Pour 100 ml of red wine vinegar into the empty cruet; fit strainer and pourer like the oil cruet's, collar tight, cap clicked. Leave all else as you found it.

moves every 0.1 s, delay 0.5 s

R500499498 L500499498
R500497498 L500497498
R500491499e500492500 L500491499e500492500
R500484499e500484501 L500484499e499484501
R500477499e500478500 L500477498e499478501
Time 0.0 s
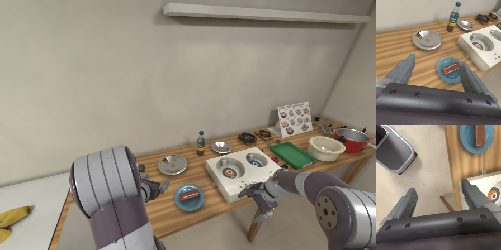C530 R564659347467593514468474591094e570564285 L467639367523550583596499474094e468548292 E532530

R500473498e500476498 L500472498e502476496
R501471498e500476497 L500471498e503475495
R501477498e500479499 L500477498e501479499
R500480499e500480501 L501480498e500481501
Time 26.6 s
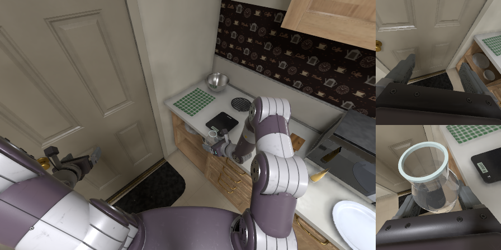C549 R529675372454558567582500557072e555573323 L397634329475551582595499530094e438542264 E500549

B435506579
B434506580
B432506581
B435506577
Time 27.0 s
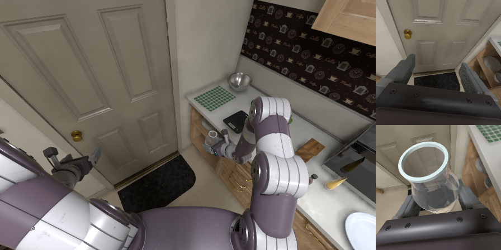C549 R530675373454558567582500557072e556573326 L397633330475550583595499530094e439542267 E500549

B438506573
B442505569
B449505561
B457505552
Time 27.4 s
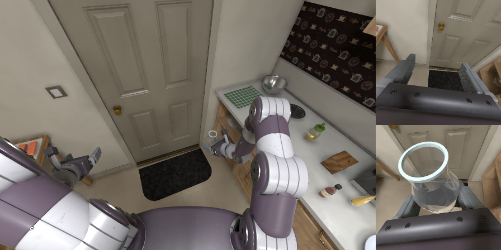C549 R530675374454558567582500557072e556573326 L397634330475551583595499530094e439542267 E500549

B465504543
B474503532
B483502520
L502500503 B493502509
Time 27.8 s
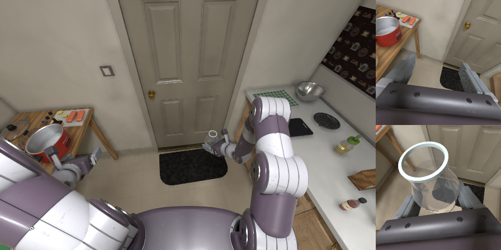C548 R530674375454558567582500557072e556573328 L397633331475550583596499530094e439542269 E500549

B496504507
B493510515
B486518527
B480526539
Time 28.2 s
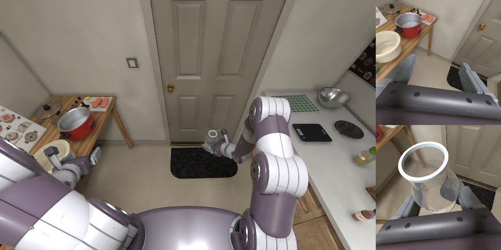C548 R530674375454558567582500557072e556573328 L397633331475550583595499530094e439542269 E500549

B473533550
B468538558
B464543566
B461547572
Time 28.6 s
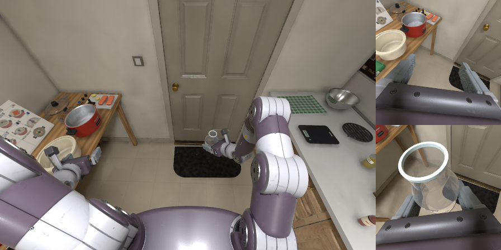C549 R528676373453558567582501557072e553573324 L396633330474551582595500530094e436542265 E500549

B459549577
B457550580
B455551582
B457550579
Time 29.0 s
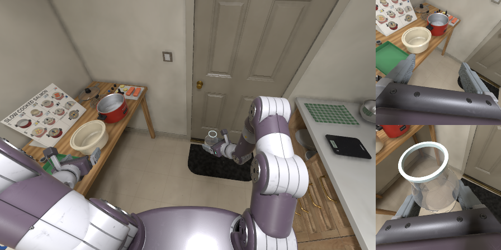C549 R529675373454558567582500557072e556573326 L397633330475550583595499530094e438542267 E500549

B458550578
B460547574
B464543567
B468538559
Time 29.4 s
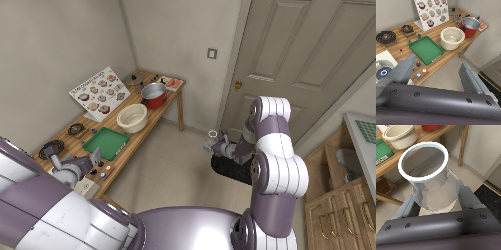C549 R530675373454558567582500557072e556573325 L397634330475551582595499530094e439542267 E500549

B474531548
B480525539
B486518528
B492510516
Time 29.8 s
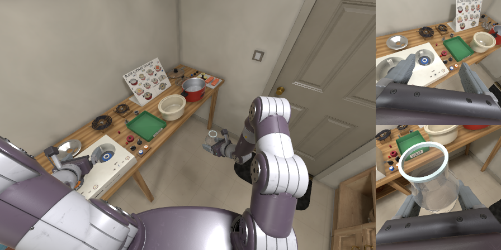C549 R530675374454558567582500557072e557573326 L397634330475550583595499530094e439542268 E500549

B497505507
B501507508
B503516518
B504527531
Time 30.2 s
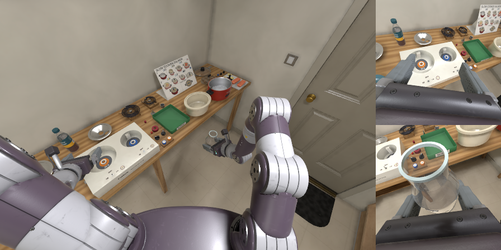C548 R530674374454558567582500557072e557573328 L398633331475550583596499530094e440542269 E500549

B505537542
B505545551
B505552560
B506559568
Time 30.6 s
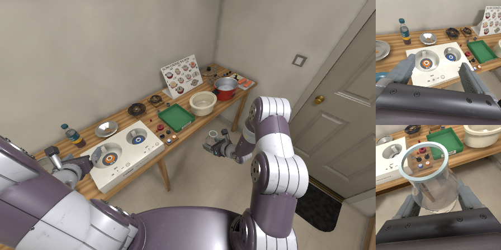C549 R528675374453557567582501557072e553573326 L396633330474550583595500530094e435542268 E500549

B506563573
B506566576
B506569579
B506569579
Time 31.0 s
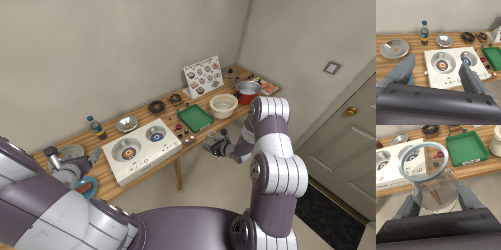C549 R529675374454558567582500557072e555573326 L396634330475551582595499530094e437542267 E500549

B505567577
B505564574
B505559568
B506554563
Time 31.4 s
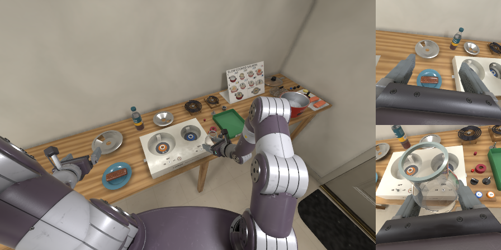C549 R529675373454558567582500557072e554573326 L397633330475550582595500530094e437542267 E500549

B505547555
B504538545
B504529534
B503520523
